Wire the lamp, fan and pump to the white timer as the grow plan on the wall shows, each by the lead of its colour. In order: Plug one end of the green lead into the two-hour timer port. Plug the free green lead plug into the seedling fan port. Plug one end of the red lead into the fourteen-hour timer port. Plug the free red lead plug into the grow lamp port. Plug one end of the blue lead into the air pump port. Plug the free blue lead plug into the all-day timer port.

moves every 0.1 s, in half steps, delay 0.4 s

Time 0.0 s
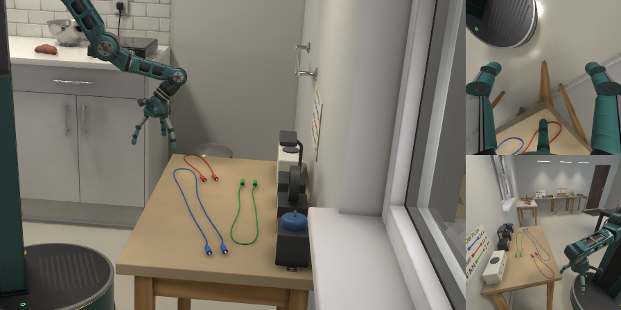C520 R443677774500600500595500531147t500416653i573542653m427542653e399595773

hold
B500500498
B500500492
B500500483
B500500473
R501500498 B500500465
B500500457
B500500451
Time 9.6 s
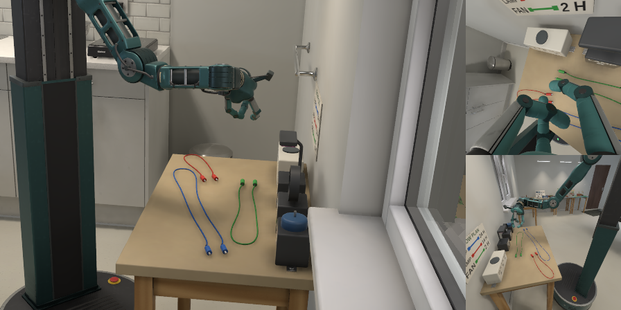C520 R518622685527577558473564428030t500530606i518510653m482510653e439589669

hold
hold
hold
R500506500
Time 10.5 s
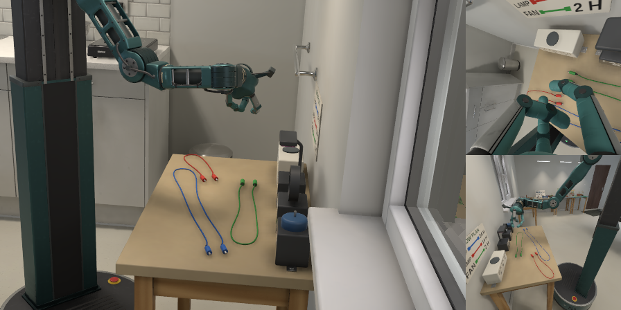C520 R519621688526575561472567431030t500530606i518510653m482510653e440590670

R500544500e503540499
R500540500e501540498
R500540500e501540498
R500542500e500540500
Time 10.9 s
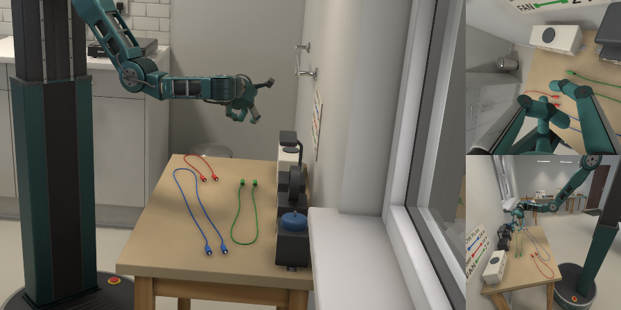C520 R519630688526574561472567431030t500530606i518510653m482510653e440598670

R500540500e500540500
R500536500e501540498
R500538500e501540498
R500540500e501540498
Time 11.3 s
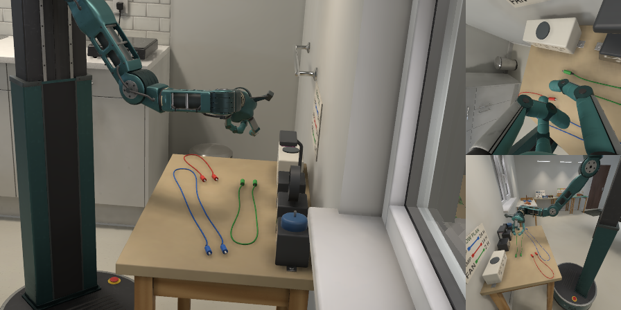C520 R519639688526575561472567431030t500530606i518510653m482510653e440607670

R500540500e501540498
R500538500e500540500
R498540499e500540500
R498538499e500540500
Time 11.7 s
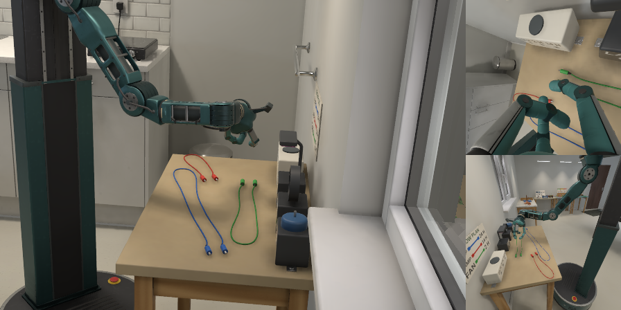C520 R519648688526575561472567431030t500530606i518510653m482510653e440615670

R500540500e501540498
R500538500e503540499
R500538500e503540499
R500540500e500540500
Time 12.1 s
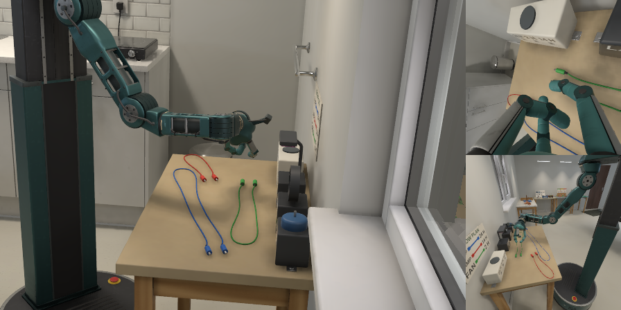C520 R519656688526575561472567431030t500530606i518510653m482510653e440624670

R500540500e500540500
R500536500e500540500
R500530500e501540498
R500520500e501530498
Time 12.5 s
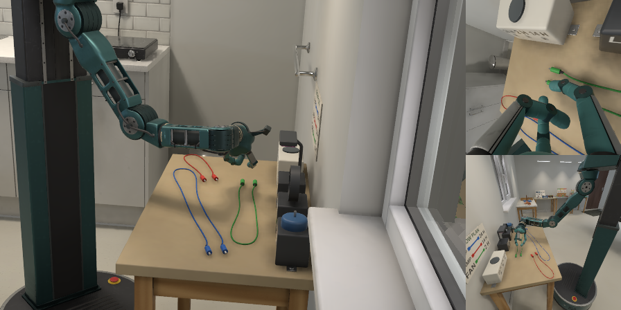C520 R519665688526575561472567431030t500530606i518510653m482510653e440633670

Re501514498
hold
hold
hold
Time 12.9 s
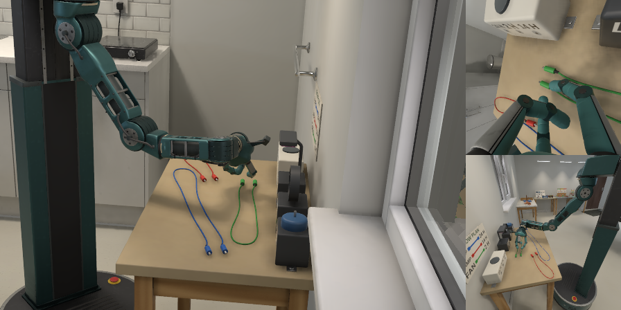C520 R519671688526575561472567431030t500530606i518510653m482510653e440641670

hold
R505508503
R514514507
R525522512
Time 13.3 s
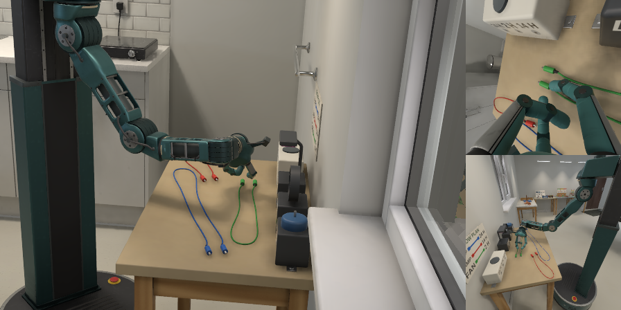C520 R519671688526575561472567431030t500530606i518510653m482510653e440641670

R532528516
R533532514
R528534511
R516530508
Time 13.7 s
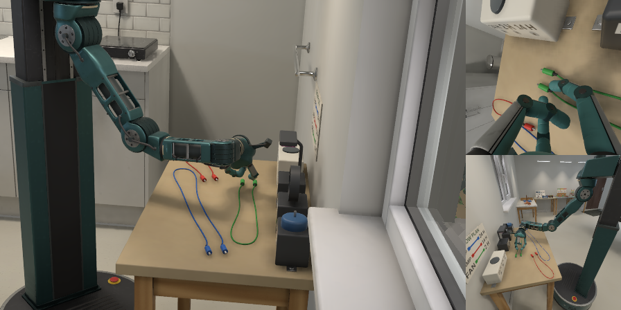C520 R522674689526574562472567431030t500530606i518510653m482510653e442639670

R506524505
R503520504
R501518503
R498518504m498501501
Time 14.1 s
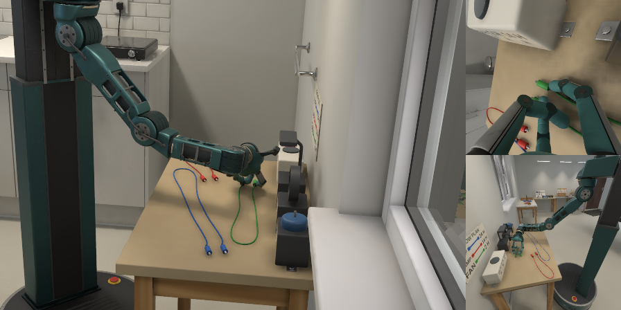C520 R527681692526574562472567431030t500530606i518510653m482510653e448634670

R498516504501500503500i503502502m495503502
Ri505503504m493504504
Ri507504505m490506505
Ri509505505m488507505
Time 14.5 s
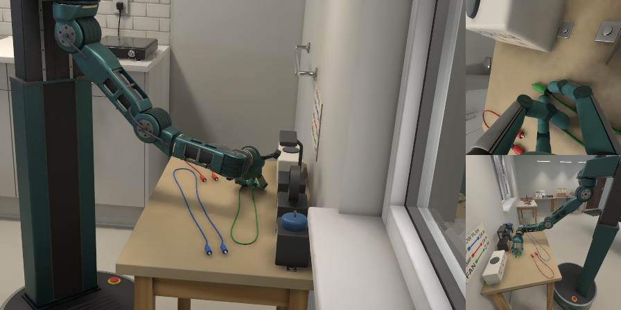C520 R528682692527574562472567431026t500530606i515509651m485508651e450632669

R496516505i512507505m486508506
hold
Ri489494498m511494498
Ri480489489m520489489
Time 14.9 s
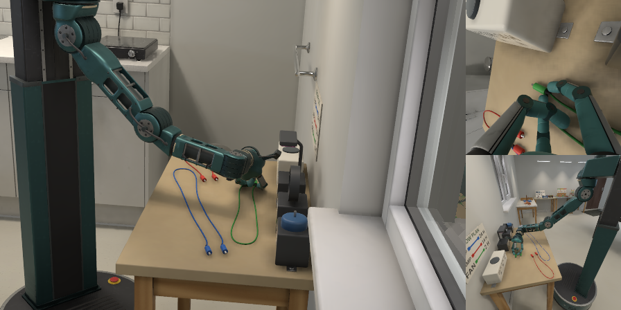C520 R528682692527574562472567432026t500530606i515508652m485509652e450632669

hold
Ri490495493m511495493
Ri491496494m510496494
Ri491496495m509496495
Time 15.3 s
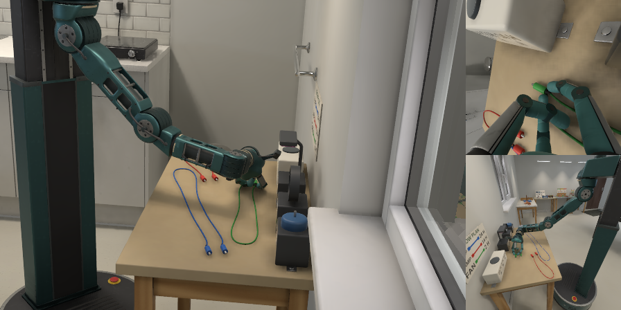C520 R528683692526574562472567432017t500530606i509505651m491505651e450632669

Ri491496495m509496495
hold
hold
hold
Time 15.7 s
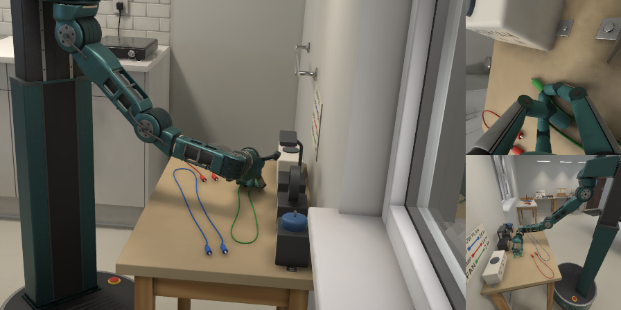C520 R528683692526574562472567431016t500530606i509505650m491505650e450632669

R498506504
R498500504499502502500
R496492503499504502500
R495482502500508500500
R492468503501512498500m511493493
R488462506502514501500m513492492
R491460514502520501500m514492492
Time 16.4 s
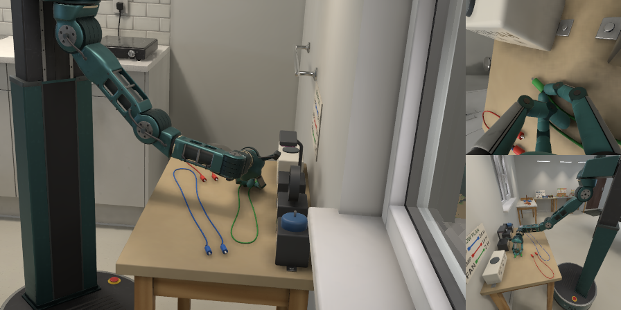C520 R528682693527575561470566432017t500530606i509505650m491505650e448635670

R494464522500528500500m515491491
R494472531500532500500t500500499
R494480535501534498500i490494494m514492491
R496488536501536498500
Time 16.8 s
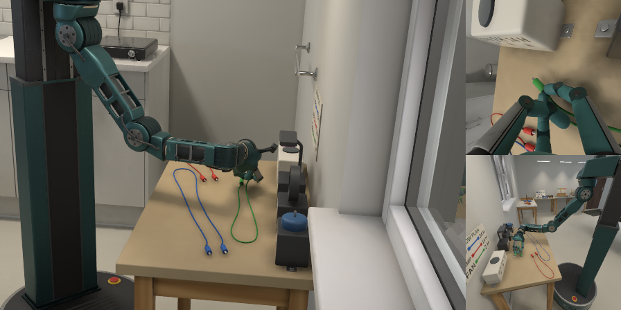C520 R526674694534575557461567437016t500530606i509505650m492505650e440642674

R500492538501538498500
R501496540500538500500
R501498540501536498500
R500498533505530489500
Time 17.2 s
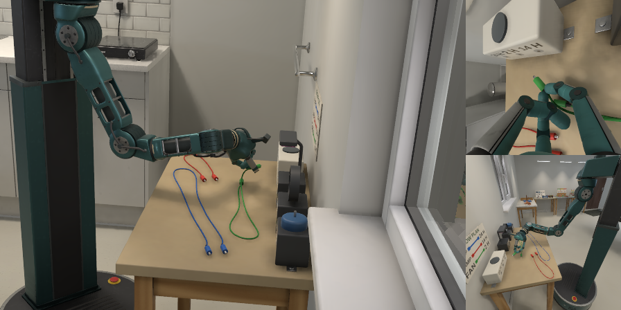C520 R525671701546575548448567447016t500530605i510506651m493504650e427651683

R499498526511524481500
R499500521512522475500
R499500524513522473500
R501502525510522474500
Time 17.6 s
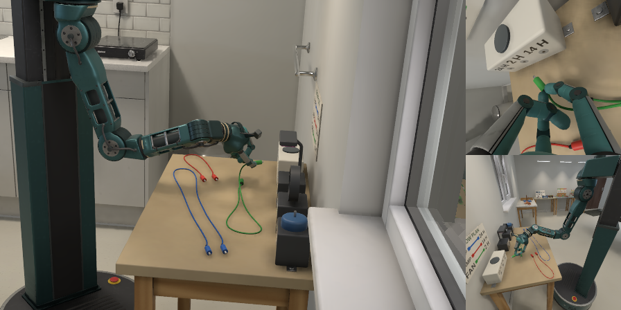C520 R526670709561571535438571465016t500530605i510506651m493504650e417655690

R501502525508524479500
R501502525504526487500
R504500524503526490500
R507502523502526496500
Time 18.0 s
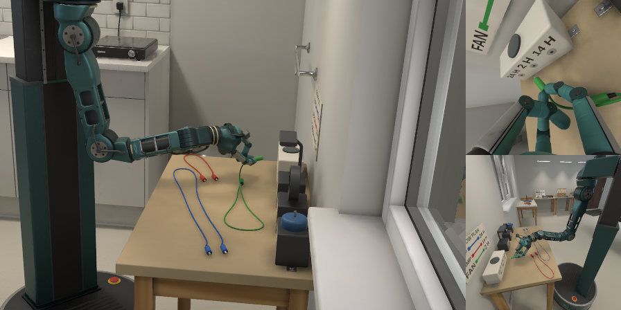C520 R526669713577557530447582479016t500530605i510506651m493504650e407657693

R507504523500526504500
R509504522498526513500
R513510519497526521500
R515512516499524524500
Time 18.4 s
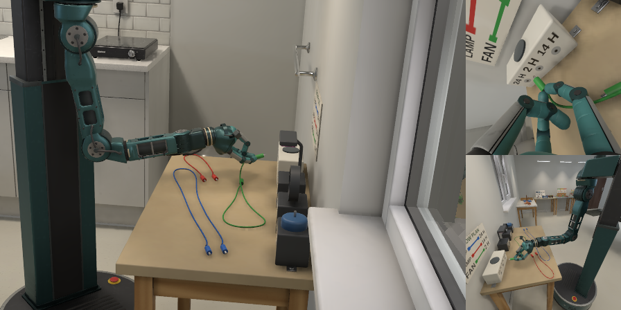C520 R527670718585551516450586491016t500530605i510506651m493504650e404658695

R516514512500522527500
R516514508501516525500
R516512503501512521500
R512510499502510514500
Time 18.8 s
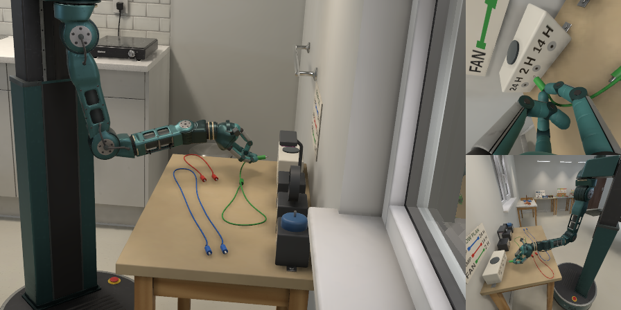C520 R530672722578563499437578502016t500530605i510506651m493504650e411656700

R508506497500506509500
R503504499500502504500
hold
hold
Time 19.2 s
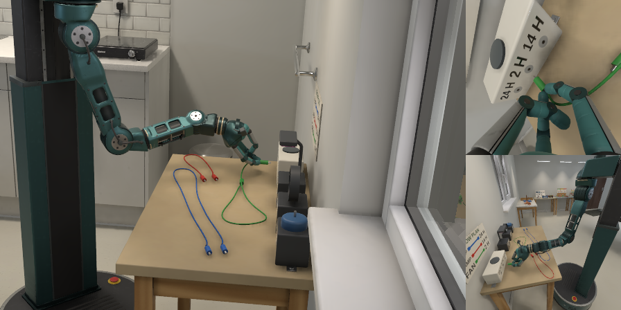C520 R532675723568573493428569508016t500530605i510506651m493504650e419654704

hold
hold
hold
hold
R505498498500498500500
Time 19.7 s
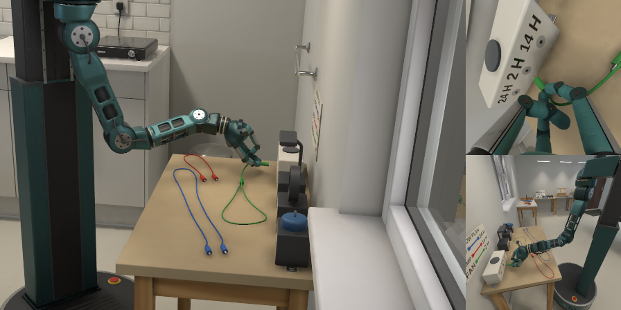C520 R532675723567574492427567509016t500530605i510506651m493504650e420654704

R511498496499494497500
R514498494500490496500
R516500494500488496500
R516498494500492496500
R517498497501496498500
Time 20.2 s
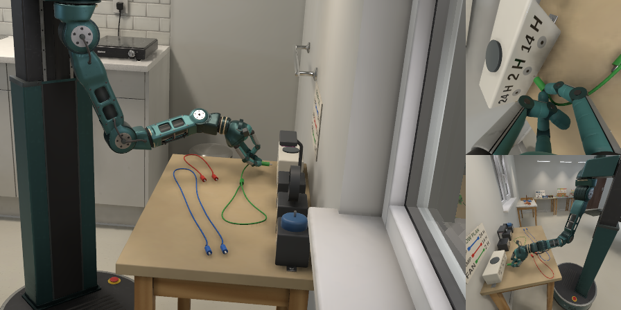C520 R534675722568573494427568506016t500530605i510506651m493504650e421653704

R514498498
R512498499
R510496498
hold
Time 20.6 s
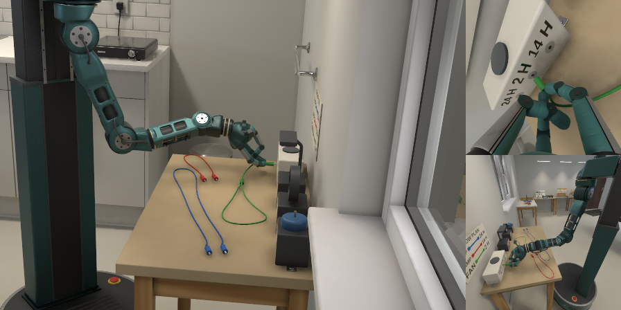C520 R537675722570572498428570503016t500530605i510506651m493504650e422653703

hold
hold
hold
R512498499
